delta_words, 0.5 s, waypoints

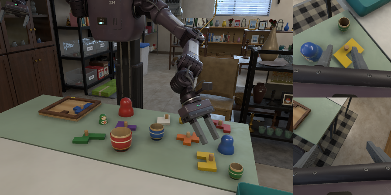R -744 54 1301, -3 73 -68, -95 -23 -20, 110. L 202 372 613, 38 72 -58, -84 0 -55, 42. Base. Camera 446, 0 36 93, 100 0 0

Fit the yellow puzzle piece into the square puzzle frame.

R near 1 L right 1 down 43 near 28 tipaway 0 B500500500
